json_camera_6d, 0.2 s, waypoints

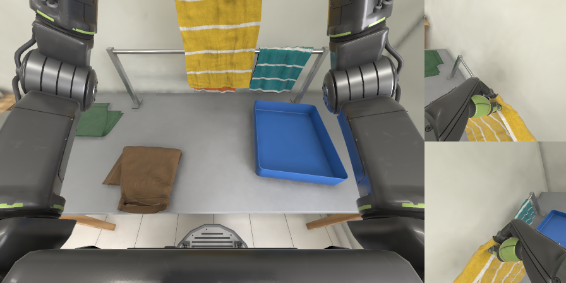R 107 -437 323, -64 -33 69, 76 -28 58, 0, tips 16 42 125, 22 51 126, 6 48 126, -13 47 122, -28 49 110. L -92 -438 325, 64 -33 69, 77 29 -58, 0, tips 16 -44 125, 23 -55 127, 3 -44 123, -13 -47 121, -27 -48 110. Base. Head 0 52. Camera 576, 0 -61 -79
{"right": {"position": [0.107, -0.437, 0.323], "rotation": [0.004, -0.902, -0.432, 0.764, -0.276, 0.583], "gripper": 0.000, "thumb": [0.016, 0.042, 0.125], "index": [0.022, 0.051, 0.126], "middle": [0.006, 0.048, 0.126], "ring": [-0.013, 0.047, 0.122], "little": [-0.028, 0.049, 0.110]}, "left": {"position": [-0.092, -0.438, 0.325], "rotation": [0.007, -0.900, -0.437, 0.766, 0.285, -0.576], "gripper": 0.000, "thumb": [0.016, -0.044, 0.125], "index": [0.023, -0.055, 0.127], "middle": [0.003, -0.044, 0.123], "ring": [-0.013, -0.047, 0.121], "little": [-0.027, -0.048, 0.110]}, "base": [0.000, 0.000, 0.000], "head": [0.000, 0.908]}

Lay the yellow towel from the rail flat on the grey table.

{"right": {"position": [0.107, -0.442, 0.349], "rotation": [0.004, -0.906, -0.423, 0.764, -0.270, 0.585], "gripper": 0.000, "thumb": [0.020, 0.080, 0.103], "index": [0.019, 0.029, 0.115], "middle": [0.005, 0.036, 0.119], "ring": [-0.013, 0.047, 0.122], "little": [-0.028, 0.050, 0.109]}, "left": {"position": [-0.092, -0.444, 0.350], "rotation": [0.011, -0.904, -0.428, 0.761, 0.285, -0.583], "gripper": 0.000, "thumb": [0.020, -0.085, 0.102], "index": [0.018, -0.027, 0.113], "middle": [0.005, -0.038, 0.119], "ring": [-0.013, -0.047, 0.122], "little": [-0.027, -0.048, 0.110]}, "base": [0.000, 0.000, 0.000], "head": [0.001, 0.909]}
